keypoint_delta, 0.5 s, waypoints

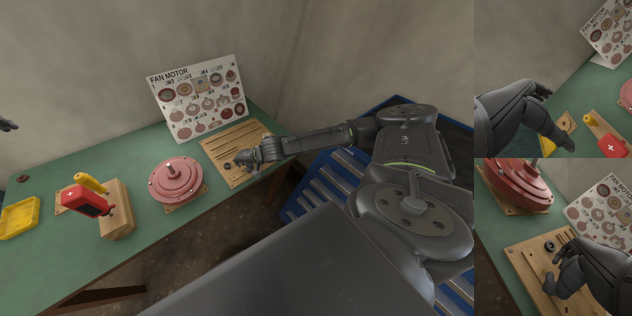R 24 538 349, 0 100 0, -80 0 60, 8, tips 15 24 90, 14 55 92, 5 36 62, -8 33 55, -18 33 50. L -445 220 203, 0 100 0, 46 0 -89, 81, tips 13 10 103, 18 -89 104, 3 -90 105, -11 -90 102, -24 -88 86. Base. Camera 568, 0 80 60, 100 0 0

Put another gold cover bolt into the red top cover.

R497519498t500500500i500500500m500500500r500500500l500500500 L500500500500500500500500500 B500500500
